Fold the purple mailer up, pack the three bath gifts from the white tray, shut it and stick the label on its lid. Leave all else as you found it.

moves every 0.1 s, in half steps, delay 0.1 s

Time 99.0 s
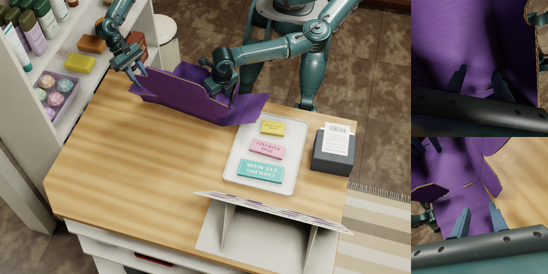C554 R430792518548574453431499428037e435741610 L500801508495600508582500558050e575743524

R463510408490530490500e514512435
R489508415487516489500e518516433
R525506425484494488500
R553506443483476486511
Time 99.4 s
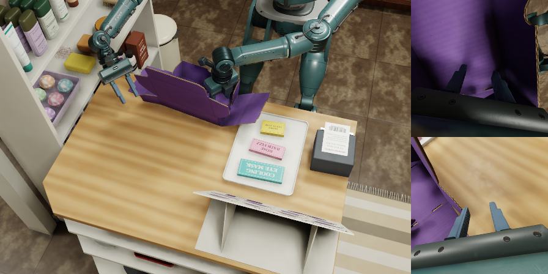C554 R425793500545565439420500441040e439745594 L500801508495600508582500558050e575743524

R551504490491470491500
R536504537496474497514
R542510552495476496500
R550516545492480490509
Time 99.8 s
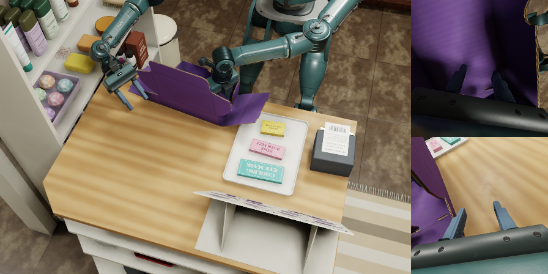C554 R434792501560558445433500426061e439747595 L500801508495600508582500558050e575743524

R560516526490486485500
R574516514487490480497
R569506496481496478500
R559504483484498479487
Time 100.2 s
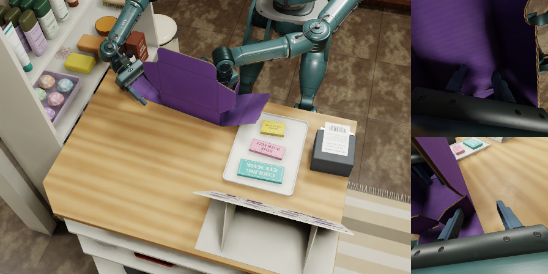C554 R447793506571545445439500421061e438751603 L500801508495600508582500558050e575743524

R546504479489500483500
R527502483491500489481
R514502488494500494500
R512504489498500497480
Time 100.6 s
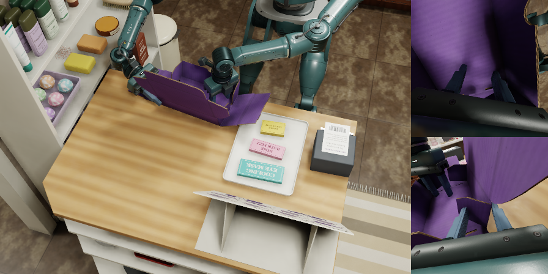C554 R455793503575532442439499421036e439755602 L500801508495600508582500558050e575743524

R512504489498500497500
R512504489498500497500
R507504492
hold
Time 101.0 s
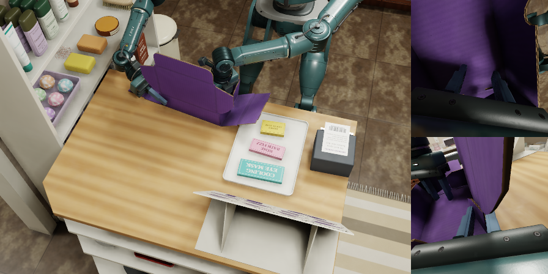C554 R458793502576529442439499421020e440756602 L500801508495600508582500558050e575743524

hold
R498504497502500499497
R498504497502500499496
R493506499501500502504
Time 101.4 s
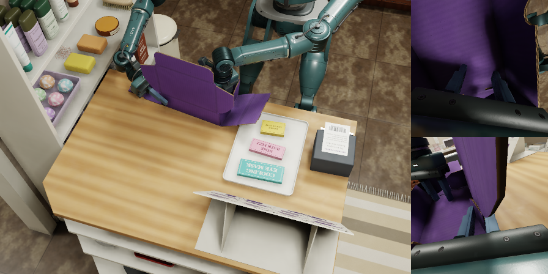C554 R458792502576529442439500421018e440756602 L500801508495600508582500558050e575743524

R470506512509500511500
R443506525517502523506e485464510 L500536500501502502500
R429504533522502527500e484454513
R435502536523498529512
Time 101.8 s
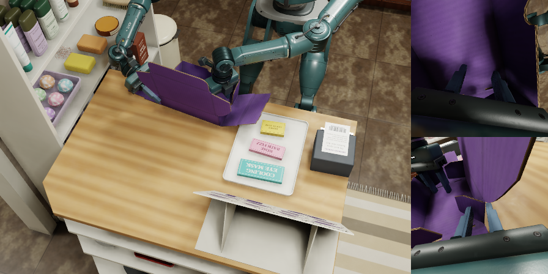C554 R448793507571545445439500421026e437750604 L500801508495600508582500557050e575743524

R466478551524488535500
R498454567528478542515
R513440577530474545500
R514444575530474545514
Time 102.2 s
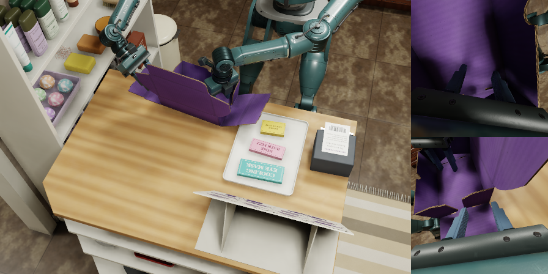C554 R446784521559573465450499413049e434739611 L500801508495600508582500557050e575743524

R519468542527484545500
R525492504523494542514
R531504485522498540500
R530504484521500541514
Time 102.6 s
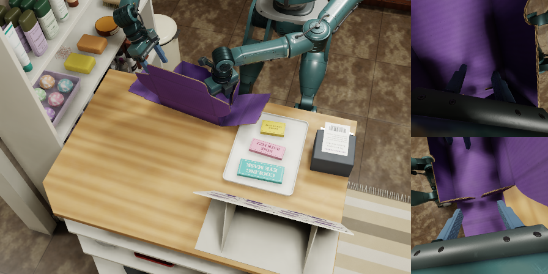C554 R451779525534593484457500410072e434734609 L500801508495600508582500557050e575743524

R530502484521500541500
R525500484520500539500
R515502490512500525500
hold
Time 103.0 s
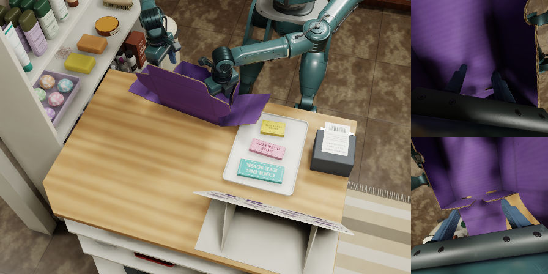C554 R456779523508600496457499410083e437732598 L500801508495600508582500557050e575743524

R498504497
hold
R498506497
R497520499502500499500
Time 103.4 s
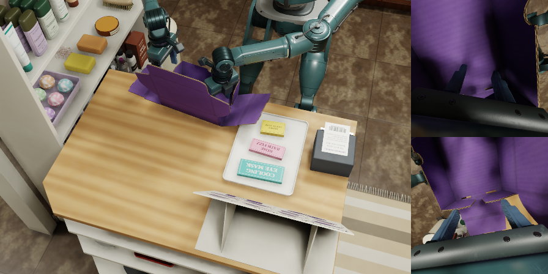C554 R456779523507600496457499410083e437732598 L500801508495600508582500557050e575743524

R497534499502500499497
R496540497
R495538498 L500530500
R496528497500500500489 L500498500
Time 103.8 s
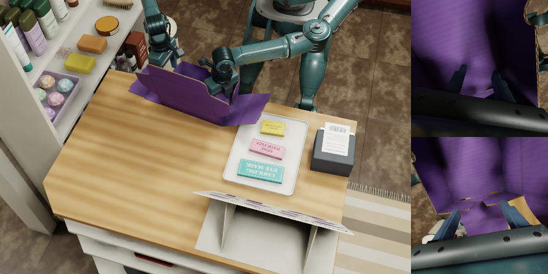C554 R456785523508600496457499410079e436734598 L500801508495600508582500557050e575743524

R499526498502500499479 L501460502
R505524497 L499422503
R511522496501500502491 L499408503501498502497
R515524494 L510420506501486506500
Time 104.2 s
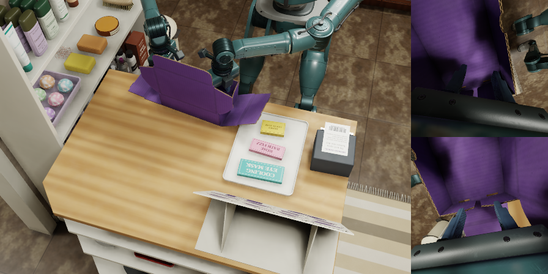C554 R457787522508600496457499410048e437734598 L500788509494599508582500558047e576736522

R517522493 L523438512498470513494
R514526492 L538460520497454520500
R509528495502500499507 L548474524497442524493
R505528497 L555484525501434527500e608522463
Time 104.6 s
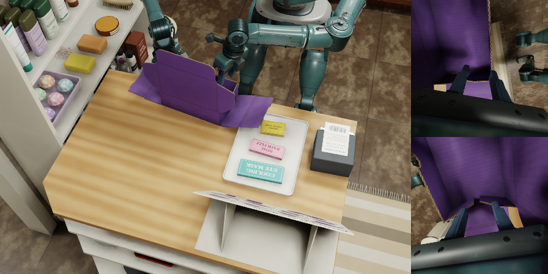C554 R460787521508600495457499410051e437735596 L508777513478598501559512580034e594734513

R500528500504500500510 L557490521505430529493
R497526502 L558496518511428533500
R493526504504500500500 L556502515517428534492
L556510510520430537500
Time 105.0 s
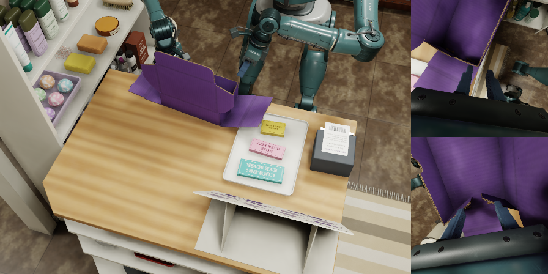C554 R461787520508600495457499410059e437735596 L521775517457590490506515599019e616741509

L553514505524432539493
L553518500527436540500
L549522498525440541496
L542536493521448541500
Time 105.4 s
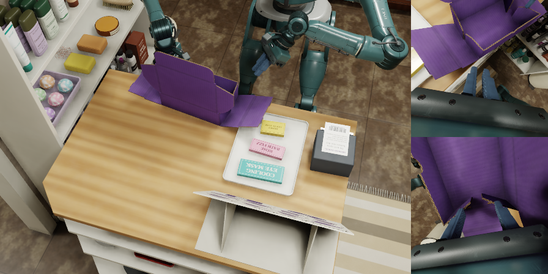C554 R461787520509599494458499409059e437735596 L533778518439577479458492590005e637753513

L532552484516458541495
L523566476512466542500
L517572472507474542500
L509552479502484529500
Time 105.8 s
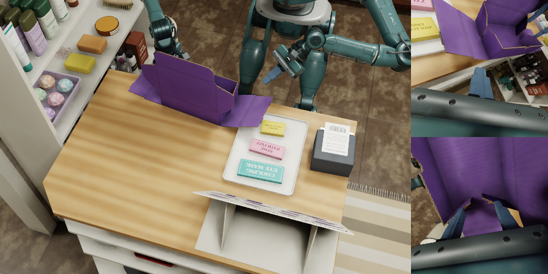C554 R461787520509599494458499409059e437735596 L539791514425557467442468575000e654770527

L502524492
hold
hold
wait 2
L496502497
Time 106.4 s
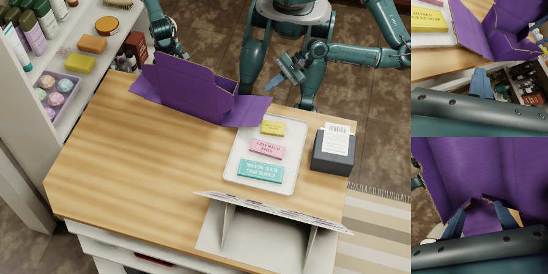C554 R461787520509599494458499409059e437735596 L540794513423554465442465574000e656773530

L494502497
hold
hold
hold
L496510480
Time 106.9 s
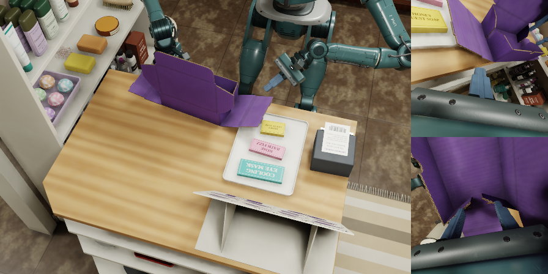C554 R461787520509599494458499409059e437735596 L539794513423554465442465574000e656773529

L490516462
L484518463
L477520474e481502490
L473522481500498500500e476506490
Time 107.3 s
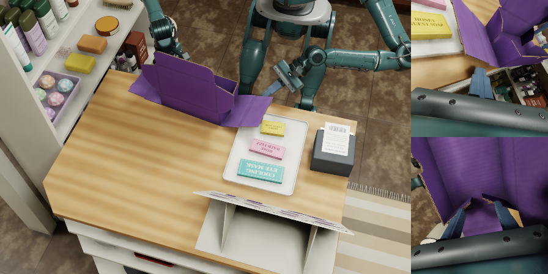C554 R461787520509599494458498409059e437735596 L537798507423554465442465574000e653773528

L469518485e472510490
L467502493505500497500e467506486
L462484501509500495500e458494478
L462470501515500494500
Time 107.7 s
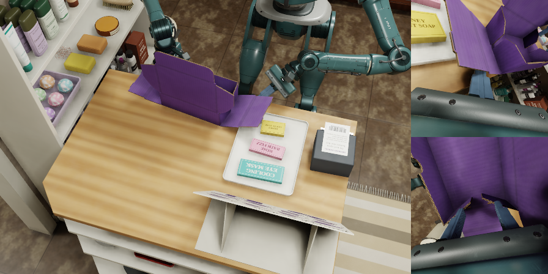C554 R461787520509599494458498409060e437735596 L530798505424556466441464572000e646773525

L462466501520500491500
L461466499521500488500
L461464499520498487510
L469454497516490475509
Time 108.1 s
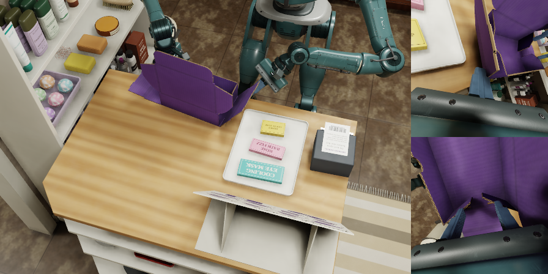C554 R460787520508599495457499410059e437735596 L522790505429566475437458566004e634767518

L477446496509482463513
L481444495504478461500
L481450490503480464518
L472468483502486474500
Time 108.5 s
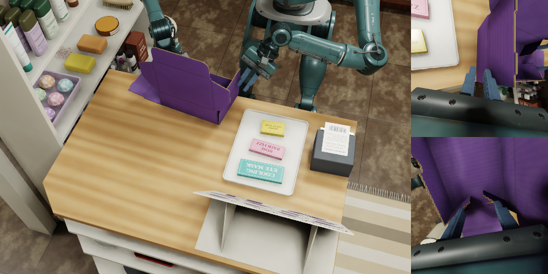C554 R460787520508599494457499410059e437735596 L518779504453583470420474554025e615754511

L464488476499492487523
L461506471500496496500
L459516468500500500524
L462524468501502506500
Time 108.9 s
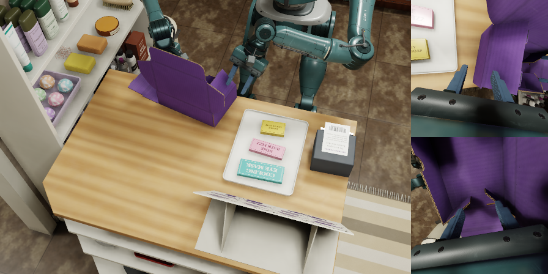C554 R460787520508600495456499410061e437735596 L511778499460586469417480551056e605750512

L473528467503504510524
L478534464508506514500
L482534467509508516500
L489524476
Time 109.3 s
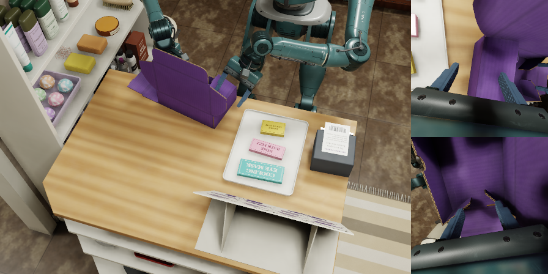C554 R460787520508600494457498410061e437735596 L506783493450583476422469554080e605754513

L498514488501500502500
hold
hold
R501522506504498500504 L485510494501504502485
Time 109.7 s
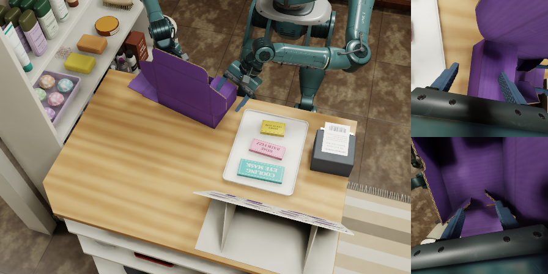C554 R460787520508600494457498410061e437735596 L506784492449583477423467554080e606755513

R501520506504498500508 L471512493502510503471
L462514494503512505500
R499520507 L464514493501510502477
L476520493494500490500
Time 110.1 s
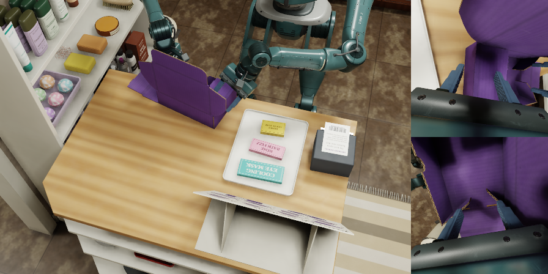C554 R460787520508600495457499410067e437735596 L499785491445582483428464560052e601755514

L488524495486490476493
L496528497481484469500
L500530496480480468495
L502532492479480470500
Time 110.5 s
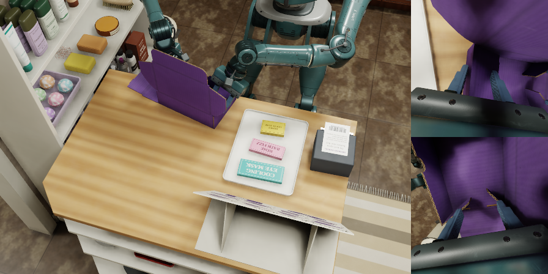C554 R460787520508600495457499410067e437735596 L498790490464588468418486555040e591750516

L502538487479484479489
L505538484485492490500
L504536486492498498482
L505526488
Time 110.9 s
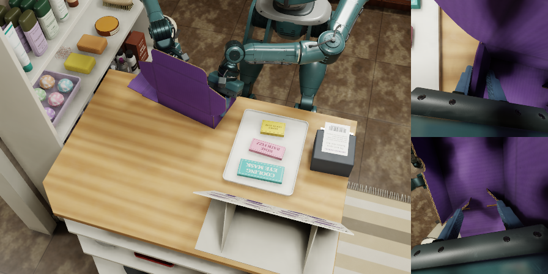C554 R460787520508600495457499410067e437735596 L498796488475586456413500550026e587751519

L508518489500500500490
L509520488501498497490
L509520488500498496490
L509520488500498496490
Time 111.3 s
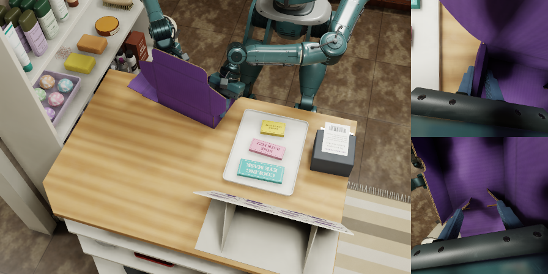C554 R460787520508600495457499410067e437735596 L499796488472586456414498550022e588751518

L509520488499498494490
hold
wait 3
L508520489499498494510
L508520489499498494507
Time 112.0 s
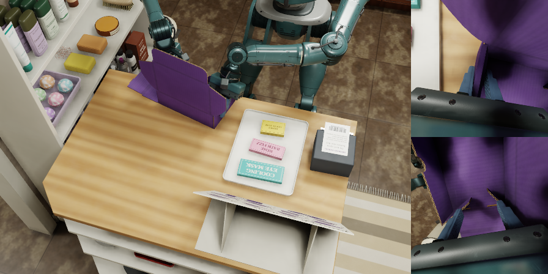C554 R460787520508600495457499410067e437735596 L499796488472586457414497550021e588751518

hold
hold
L501510493503498494500
L492514493510498490500
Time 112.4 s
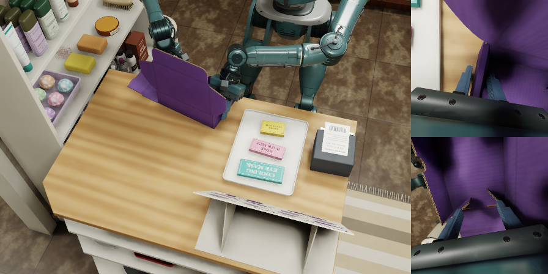C554 R460787520508600495457499410067e437735596 L499797487473586457413498550029e587751518

L490514494510498490485
L497508495506498494500
L502506492503500498490
L503506494501500497490
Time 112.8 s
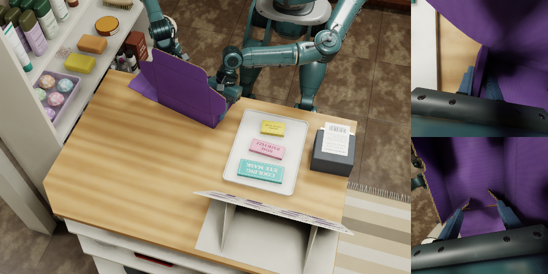C554 R460787520508600495457499410067e437735596 L498798487477590462413499549020e584750520

L505506493499500498490
L503506494499500498491
L500506496499498498493
L500506496501498497494
